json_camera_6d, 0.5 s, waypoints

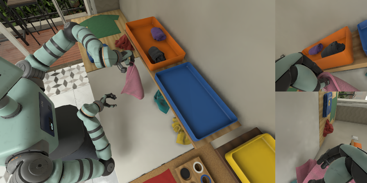R -143 64 797, 75 20 63, -20 -85 50, 35, tips 13 15 104, 18 63 105, 3 63 105. L -31 -144 668, 26 37 89, -46 86 -22, 0, tips 14 -36 103, 15 -49 106, 4 -43 103. Base. Camera 1696, 1 -51 -86
{"right": {"position": [-0.143, 0.064, 0.797], "rotation": [-0.636, 0.495, 0.592, -0.195, -0.846, 0.497], "gripper": 0.035, "thumb": [0.013, 0.015, 0.104], "index": [0.018, 0.063, 0.105], "middle": [0.003, 0.063, 0.105]}, "left": {"position": [-0.031, -0.144, 0.668], "rotation": [0.847, 0.356, -0.395, -0.465, 0.857, -0.224], "gripper": 0.000, "thumb": [0.014, -0.036, 0.103], "index": [0.015, -0.049, 0.106], "middle": [0.004, -0.043, 0.103]}, "base": [0.000, 0.000, 0.000]}

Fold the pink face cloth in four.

{"right": {"position": [-0.143, 0.064, 0.797], "rotation": [-0.636, 0.494, 0.593, -0.195, -0.846, 0.496], "gripper": 0.036, "thumb": [0.013, 0.015, 0.104], "index": [0.018, 0.063, 0.105], "middle": [0.003, 0.063, 0.105]}, "left": {"position": [-0.031, -0.144, 0.668], "rotation": [0.847, 0.357, -0.394, -0.465, 0.857, -0.224], "gripper": 0.000, "thumb": [0.015, -0.053, 0.095], "index": [0.017, -0.034, 0.099], "middle": [0.004, -0.040, 0.102]}, "base": [0.000, 0.000, 0.000]}
